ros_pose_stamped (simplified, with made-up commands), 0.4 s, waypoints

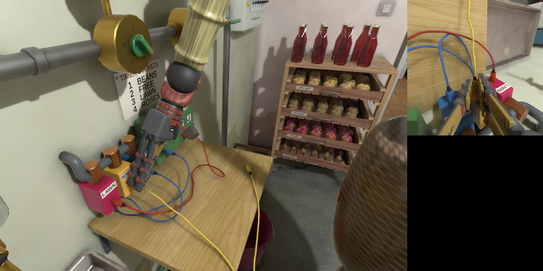R 630 289 89, 15 56 -82, -12 83 55, 13. Camera 263 543 464, 48 -71 -52, -84 -55 -3
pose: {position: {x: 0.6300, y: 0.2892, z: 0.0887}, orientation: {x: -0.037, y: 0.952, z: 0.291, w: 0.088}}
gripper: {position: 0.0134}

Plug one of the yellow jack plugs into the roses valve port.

pose: {position: {x: 0.6310, y: 0.2889, z: 0.0891}, orientation: {x: -0.037, y: 0.952, z: 0.290, w: 0.087}}
gripper: {position: 0.0246}
